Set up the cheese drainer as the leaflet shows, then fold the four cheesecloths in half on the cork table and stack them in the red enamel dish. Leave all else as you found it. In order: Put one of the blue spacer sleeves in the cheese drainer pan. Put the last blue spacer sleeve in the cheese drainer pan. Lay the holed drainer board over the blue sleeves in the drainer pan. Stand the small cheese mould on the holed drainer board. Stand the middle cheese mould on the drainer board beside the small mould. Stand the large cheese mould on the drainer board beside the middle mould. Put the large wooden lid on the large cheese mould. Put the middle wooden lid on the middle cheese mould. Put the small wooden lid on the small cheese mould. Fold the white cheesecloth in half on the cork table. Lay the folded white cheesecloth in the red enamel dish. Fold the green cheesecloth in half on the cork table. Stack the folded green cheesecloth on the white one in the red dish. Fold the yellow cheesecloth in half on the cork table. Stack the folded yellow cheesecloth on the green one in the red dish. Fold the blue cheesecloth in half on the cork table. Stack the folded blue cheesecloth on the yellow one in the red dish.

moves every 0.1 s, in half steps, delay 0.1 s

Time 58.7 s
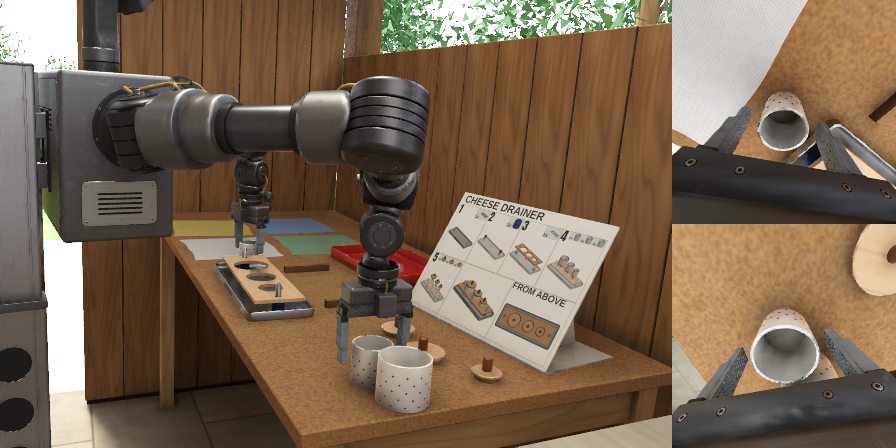C511 R518608491500600500593500536098e513510438 L442609668500600500573500432080e391507681

L498500501500500500494
hold
hold
L500500500500500500494
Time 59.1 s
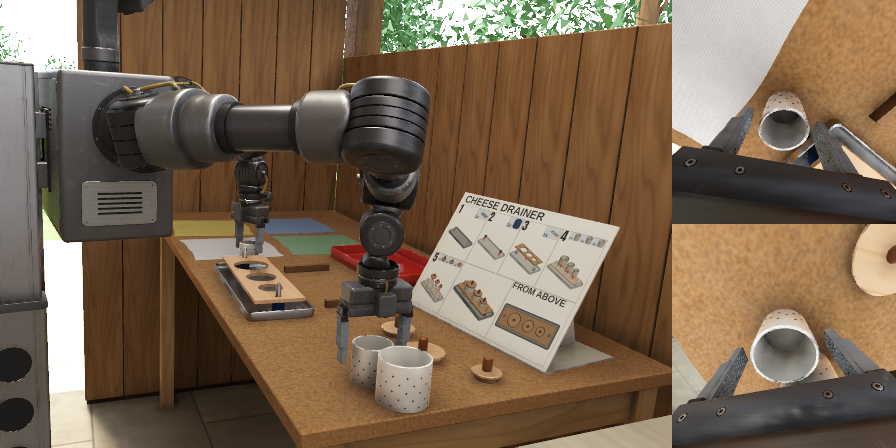C511 R518608491500600500593500536098e513510438 L442609668500600500573500432074e391507681

hold
L500500500500500500494
hold
L500500500500500500494
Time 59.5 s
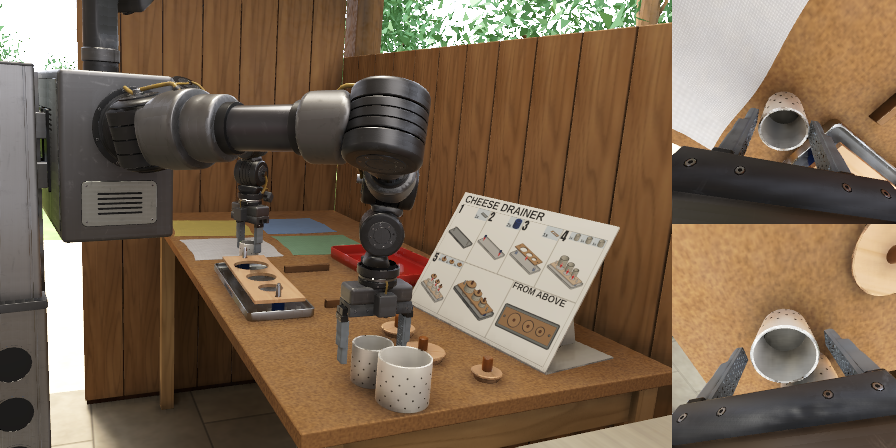C511 R518608491500600500593500536098e513510438 L442609668500600500573500432062e391507681

R500500500
L500500500500500500494
hold
L500500500500500500494
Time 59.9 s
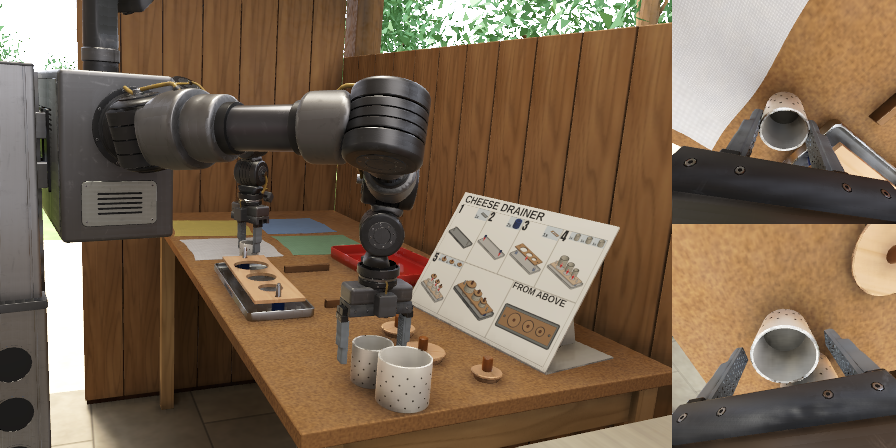C511 R518608491500600500593500536098e513510438 L442609668500600500573500432052e391507681

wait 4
L500484500
L500466500
L499444498
L499428498
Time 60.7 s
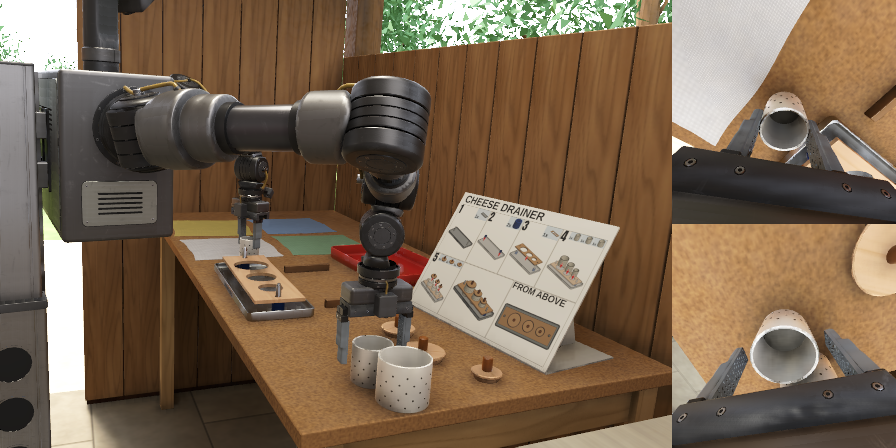C511 R519608491500600500593500536098e513510438 L442605668500600500573500432052e390506681

L502416495
R500500500 L503414486
L511434457
L520460430
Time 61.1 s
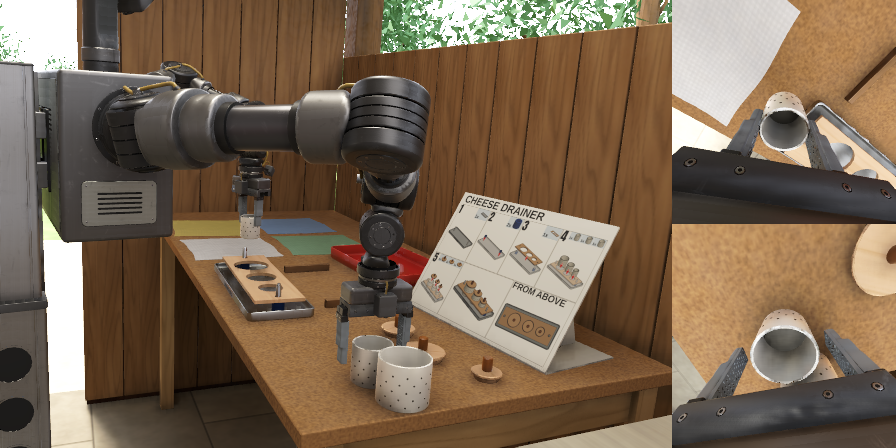C511 R518608491500600500593500536098e513510438 L442588666501600500573500432052e387497680

L526482413e551480478
L526494408e560482472
L526500406
L526500406
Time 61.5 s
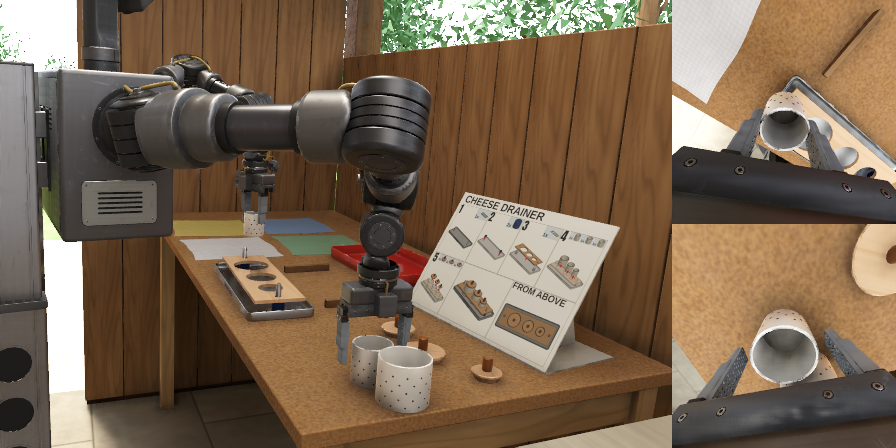C511 R519608491500600500593500536098e513510438 L447585648500600501573500432052e396492676

L526500406
L526500406
L526500406
L527500404e571492446
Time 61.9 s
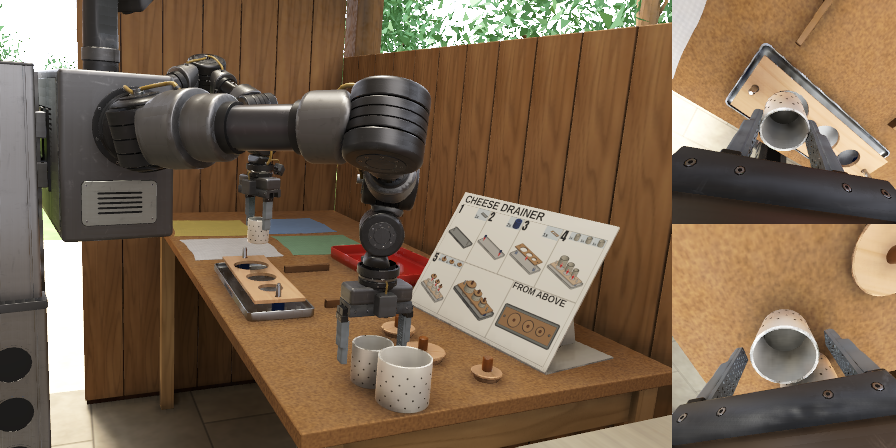C511 R518608491500600500593500536098e513510438 L453585629500600500573500432052e410491669

L525500404
L526500406
L526500406
L526500408
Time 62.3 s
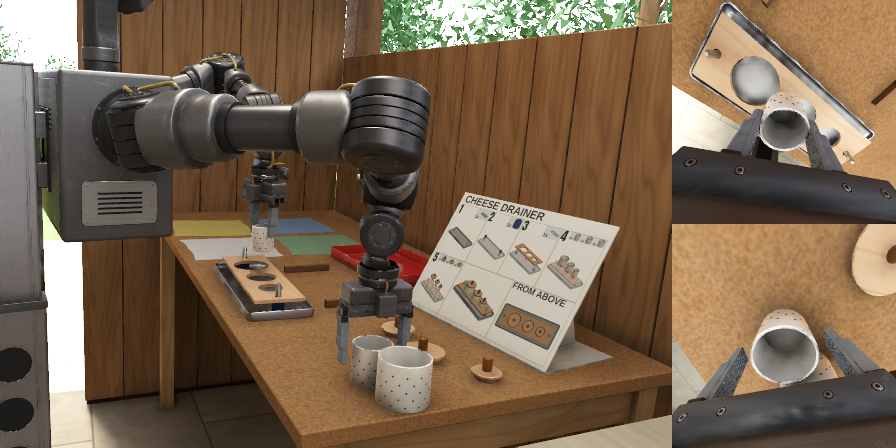C511 R518608491500600500593500536098e513510438 L458585610500600500573500432052e424490657

L526498408
L526500406e556498424
L526504406e553500421
L523514411e549510423
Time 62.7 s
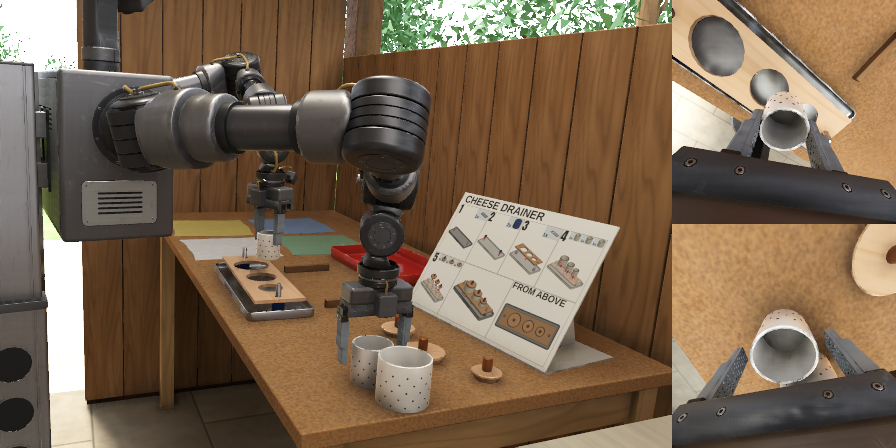C511 R519608491500600500593500536098e513510438 L463585591500600500573500432052e437491642

L517532440
L509546468
L503546490
L500536500
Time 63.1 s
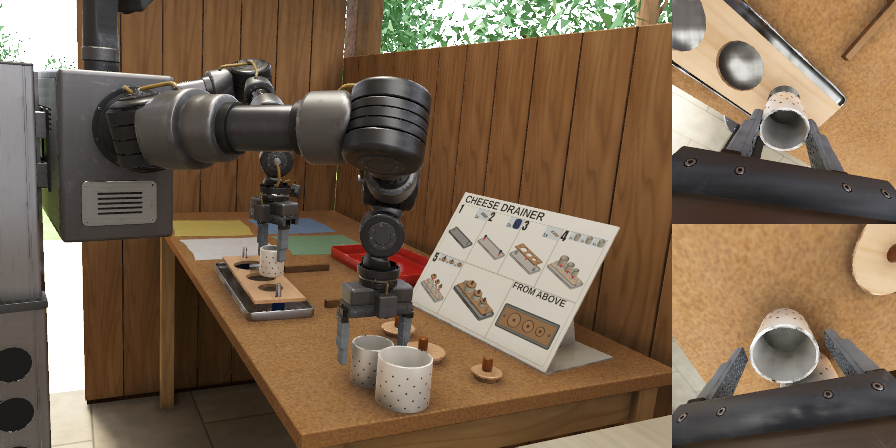C511 R519608491500600500593500536098e513510438 L466592580500600500573500432052e445495631

L500520500
hold
hold
hold
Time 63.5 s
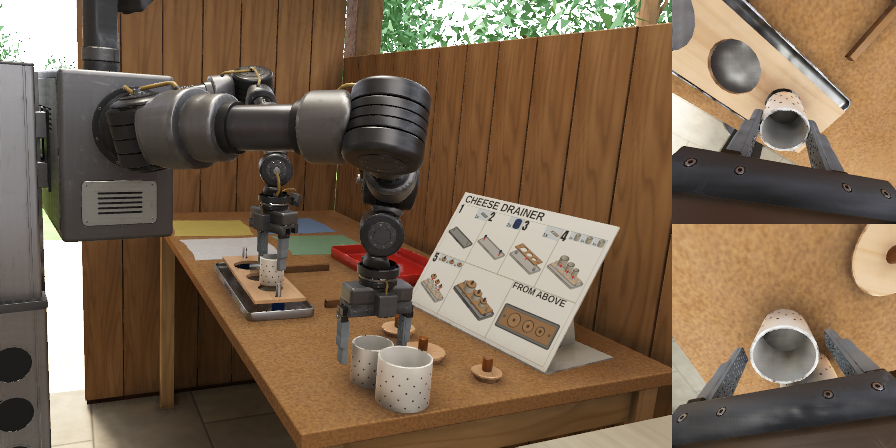C511 R519608491500600500593500536098e513510438 L467595580500600500573500432052e446499630

hold
L498502501
L498504501
L496506501
L497506503
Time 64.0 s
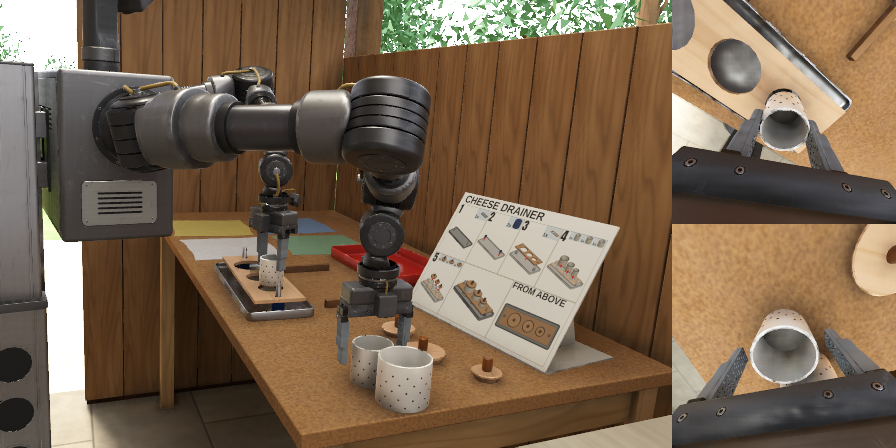C511 R519608491500600500593500536098e513510438 L466596580500600500573500432052e446499630

L499508503
L500510500
L500512500
L500510500
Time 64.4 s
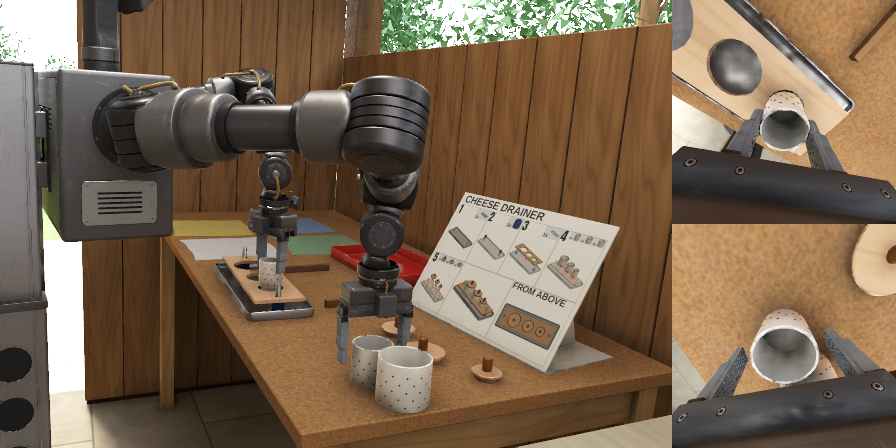C511 R518608491500600500593500536098e513510438 L466598580500600500573500432052e446501631

L500508500
L500508500
L500506500
L499504498
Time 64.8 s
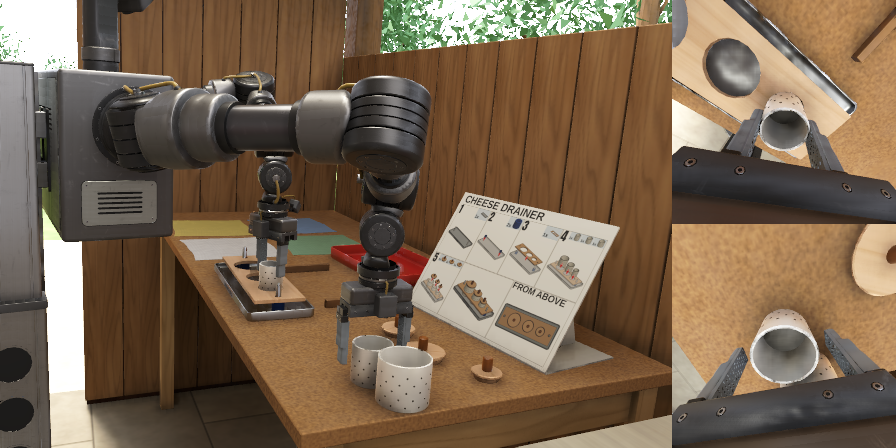C511 R519608491500600500593500536098e513510438 L466600580500600500573500432052e447502630

hold
hold
hold
L498502501
L498506501
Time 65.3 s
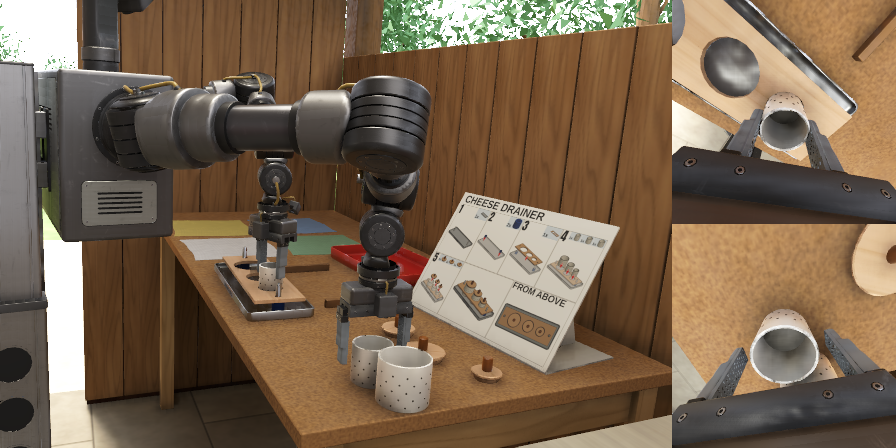C511 R519608491500600500593500536098e513510438 L466600580500600500573500432052e447503630

L500512500
L501516502
L501518502
L500520500
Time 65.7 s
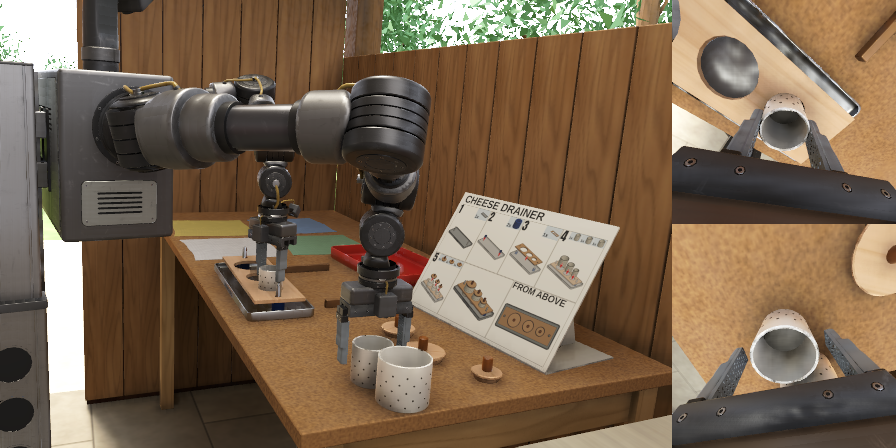C511 R519608491500600500593500536098e513510438 L466602580500600500573500432052e447505630

L500518500
L500514500
L500510500
L498508501
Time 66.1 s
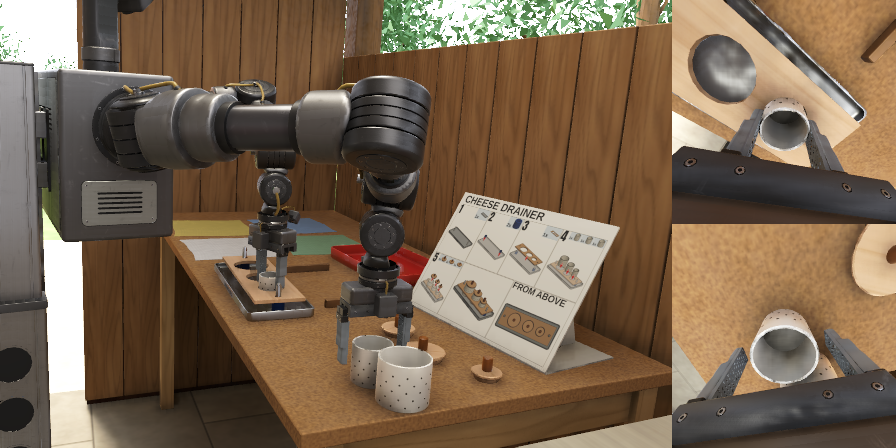C511 R519608491500600500593500536098e513510438 L466606580500600500573500432052e448508630

hold
hold
hold
R500500500500500500494 L498504501500500500516
L498502501
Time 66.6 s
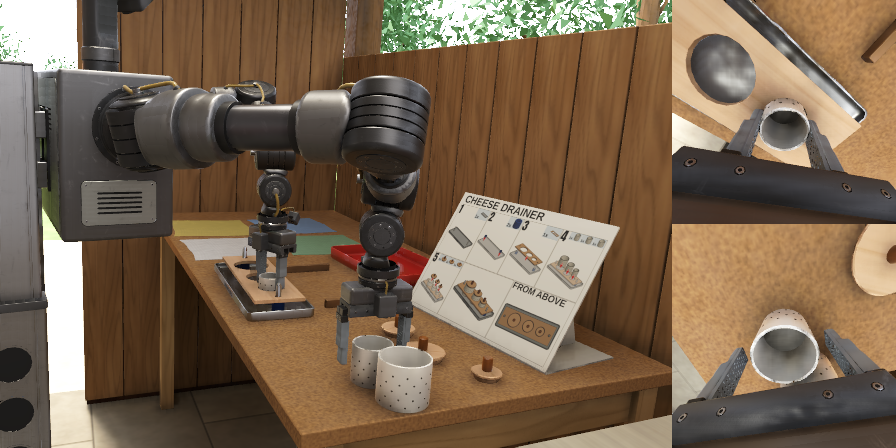C511 R518608491500600500593500536098e513510438 L466606580500600500573500432052e448508630

hold
R500498500500500500494 L500498500
hold
R498500501500500500494
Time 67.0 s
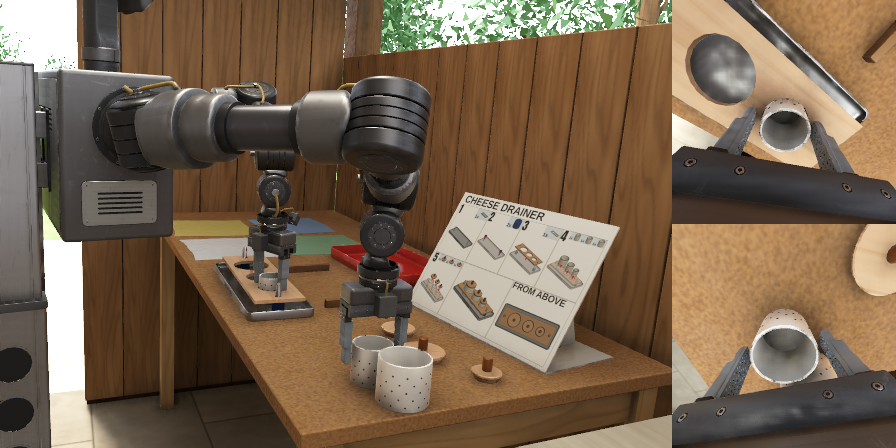C511 R519608491500600500593500536086e513510438 L466607580500600500573500432068e448508630

hold
R501500502500500500494
hold
R500500500500500500494
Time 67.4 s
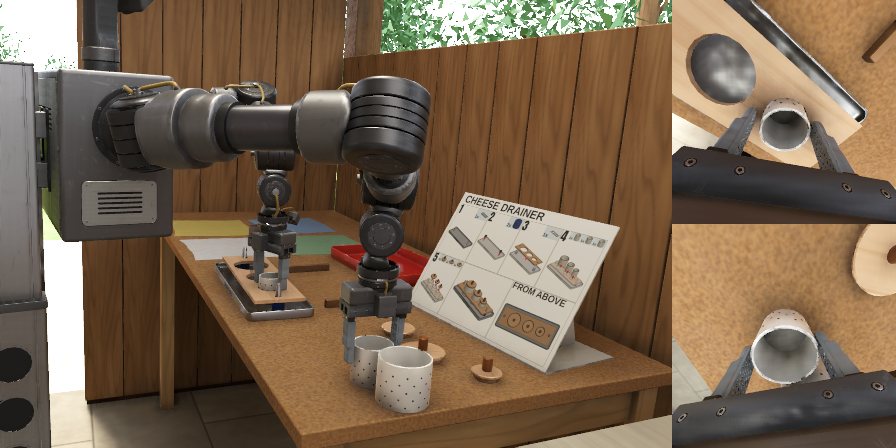C511 R518608491500600500593500536074e513510438 L466607580500600500573500432068e448508630

hold
R500500500500500500494
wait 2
R500484500 L500486500
R500466500 L500468500
